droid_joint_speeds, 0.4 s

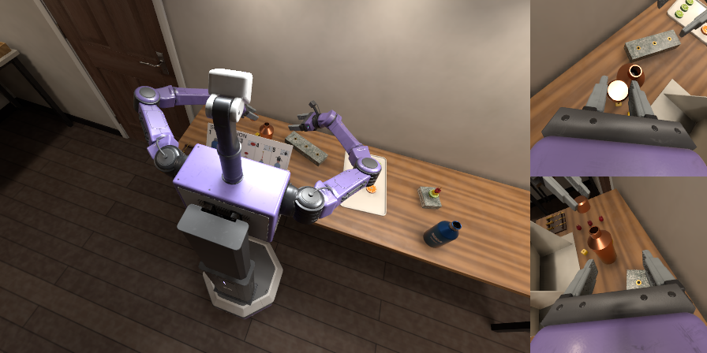R joints 80 42 87 78 122 50 -79, 624 -79 204, 20 80 -56, 97 -25 0, 80. L joints 108 51 57 101 103 30 -26, 594 138 210, 41 -56 -72, -81 -59 0, 38. Torso joints 834. Base. Camera -336 -223 1204, 51 15 -85, 33 -94 3

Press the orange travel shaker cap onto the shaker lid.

[0.00, 0.00, 0.00, 0.00, 0.00, 0.00, 0.00, 0.14, 0.01, -0.02, 0.00, 0.00, -0.01, 0.01, 0.02, 0.70, 0.000, 0.000, 0.000, 0.000]
